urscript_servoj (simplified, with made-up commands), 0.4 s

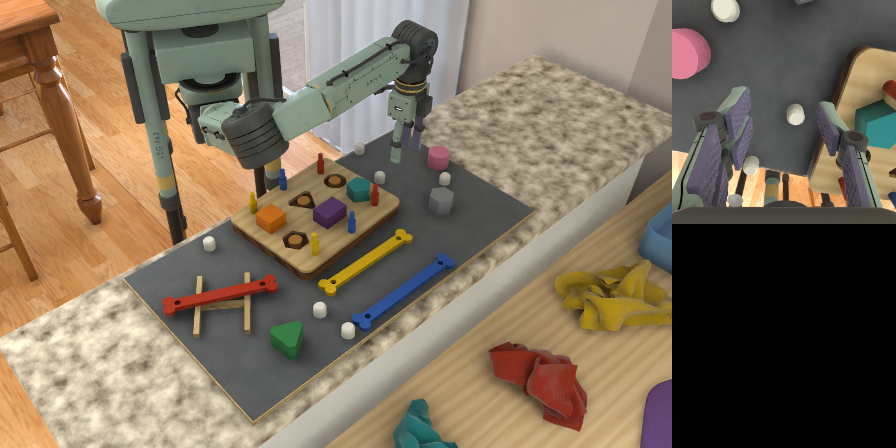R joints -1 114 -72 107 119 -99 74, 429 373 113, -1 -1 -100, 65 -76 1, 56. Torso joints 576. Base. Camera 1500 -88 954, -71 20 -68, 28 96 0
servoj([-0.0239, 1.9933, -1.2615, 1.8711, 2.0797, -1.7236, 1.2894])
rq_move(136)
set_torso([0.576])
set_base([0.000, 0.000, 0.0000])

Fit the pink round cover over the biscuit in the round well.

servoj([-0.2881, 1.9694, -1.3562, 1.6846, 1.9997, -1.7211, 1.4266])
set_base([0.000, 0.000, 0.0001])
